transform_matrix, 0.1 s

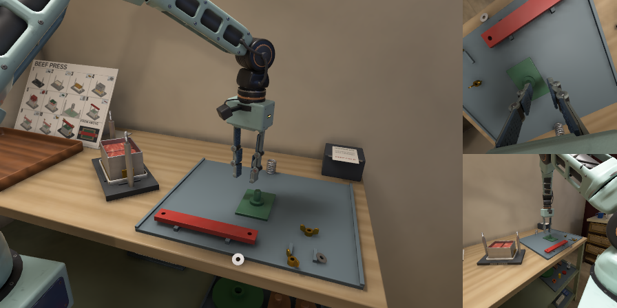R 496 -301 100, 0 0 -100, 37 93 0, 36. Base. Camera -173 -371 440, 90 15 -40, 18 -98 5
matrix: -0.928 0.372 0.000 0.496 0.372 0.928 0.002 -0.301 0.001 0.002 -1.000 0.100; gripper: 0.036
base: 0.000 0.000 0.000

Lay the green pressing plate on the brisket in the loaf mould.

matrix: -0.928 0.372 0.010 0.489 0.372 0.928 -0.008 -0.331 -0.012 -0.004 -1.000 0.095
